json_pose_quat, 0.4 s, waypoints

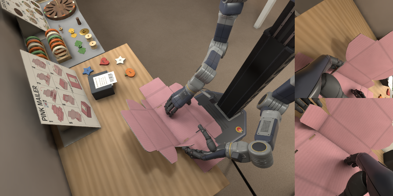R 429 -22 19, -3 -3 -100, 100 -1 -3, 96, tips 15 -12 123, 21 105 124, 4 106 126, -13 107 122, -28 104 102. L 495 146 111, 16 -96 -21, -72 -26 65, 96, tips 15 12 123, 21 -104 125, 4 -107 125, -13 -107 121, -28 -104 102. Base. Camera 728 247 832, -21 -44 -87, -87 50 -5
{"right": {"position": [0.429, -0.022, 0.019], "rotation": [0.002, -0.709, -0.705, 0.022], "gripper": 0.096, "thumb": [0.015, -0.012, 0.123], "index": [0.021, 0.105, 0.124], "middle": [0.004, 0.106, 0.126], "ring": [-0.013, 0.107, 0.122], "little": [-0.028, 0.104, 0.102]}, "left": {"position": [0.495, 0.146, 0.111], "rotation": [0.549, 0.733, -0.261, 0.304], "gripper": 0.096, "thumb": [0.015, 0.012, 0.123], "index": [0.021, -0.104, 0.125], "middle": [0.004, -0.107, 0.125], "ring": [-0.013, -0.107, 0.121], "little": [-0.028, -0.104, 0.102]}, "base": [0.000, 0.000, 0.000]}

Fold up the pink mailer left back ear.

{"right": {"position": [0.423, -0.024, -0.001], "rotation": [0.032, -0.706, -0.706, 0.055], "gripper": 0.087, "index": [0.021, 0.107, 0.124], "middle": [0.005, 0.092, 0.130]}, "left": {"position": [0.501, 0.100, 0.110], "rotation": [0.552, 0.730, -0.265, 0.303], "index": [0.021, -0.106, 0.125], "middle": [0.005, -0.105, 0.124], "ring": [-0.012, -0.107, 0.121], "little": [-0.027, -0.104, 0.102]}}
